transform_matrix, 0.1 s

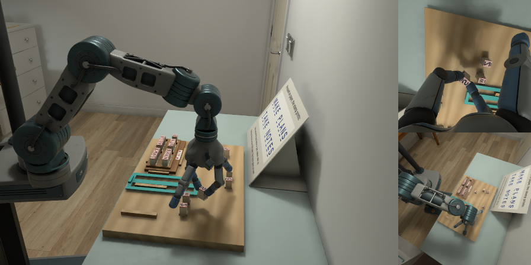R 554 -215 91, 0 0 -100, -67 74 0, 16, tips 0 -17 158, 120 0 141, 0 18 157, -119 0 142. Base. Camera 427 -978 635, 13 89 -43, 99 -12 3
matrix: -0.742 -0.671 0.001 0.554 -0.671 0.742 0.000 -0.215 -0.001 -0.001 -1.000 0.091; gripper: 0.016; thumb: 0.000 -0.017 0.158; index: 0.120 0.000 0.141; middle: 0.000 0.018 0.157; ring: -0.119 0.000 0.142
base: 0.000 0.000 0.000

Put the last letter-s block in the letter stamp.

matrix: -0.834 -0.552 0.002 0.548 -0.552 0.834 0.000 -0.192 -0.001 -0.001 -1.000 0.114; gripper: 0.002; thumb: 0.000 -0.015 0.156; index: 0.119 0.000 0.143; middle: 0.000 0.016 0.157
